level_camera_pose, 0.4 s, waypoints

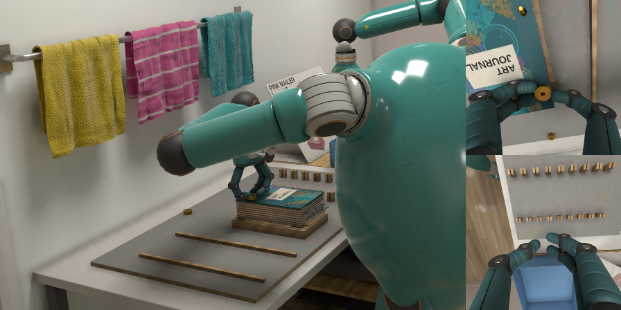R 299 429 1959, -1 100 -1, -84 0 54, 8, tips 0 -13 145, 12 13 147, -12 12 146. L 6 561 1655, 0 100 0, -75 0 -66, 19, tips 0 19 129, 12 -17 130, -12 -17 131. Base. Camera 655, -2 26 97, 100 7 0
R575607740499600499416500554008t500500500i500500500m500500500 L502640664500600500425500434019t500500500i500500500m500500500 B500500500

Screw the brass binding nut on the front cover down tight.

R575607740499600499416500554009 L502640664500600500402500479013t500497499i500505499m500505499
